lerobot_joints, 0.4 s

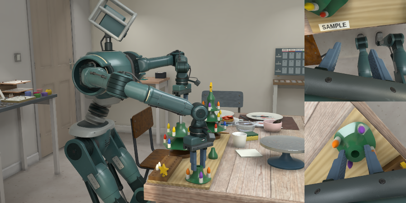R joints 90 45 -111 71 -83 70 -121, 545 -337 66, 0 0 -100, -57 -82 0, 35. L joints 100 51 -100 126 94 -84 55, 356 173 184, 0 0 -100, -33 -94 0, 55. Torso joints 370. Base. Camera 787 -1558 535, -32 93 -18, 95 32 -2
{"right_j1.pos": 89.5, "right_j2.pos": 45.4, "right_j3.pos": -111.1, "right_j4.pos": 71.4, "right_j5.pos": -83.3, "right_j6.pos": 69.7, "right_j7.pos": -120.8, "right_grip.pos": 32, "left_j1.pos": 100.4, "left_j2.pos": 50.7, "left_j3.pos": -100.2, "left_j4.pos": 126.2, "left_j5.pos": 94.4, "left_j6.pos": -84.5, "left_j7.pos": 55.3, "left_grip.pos": 50, "t1.pos": 370.2, "forward.pos": 0.0, "left.pos": 0.0, "turn_left.pos": 0.0}

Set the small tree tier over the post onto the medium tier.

{"right_j1.pos": 90.3, "right_j2.pos": 45.8, "right_j3.pos": -110.9, "right_j4.pos": 72.0, "right_j5.pos": -83.3, "right_j6.pos": 70.5, "right_j7.pos": -120.6, "right_grip.pos": 25, "left_j1.pos": 100.4, "left_j2.pos": 50.8, "left_j3.pos": -100.2, "left_j4.pos": 126.2, "left_j5.pos": 94.4, "left_j6.pos": -84.5, "left_j7.pos": 55.3, "left_grip.pos": 50, "t1.pos": 370.2, "forward.pos": 0.0, "left.pos": 0.0, "turn_left.pos": 0.0}
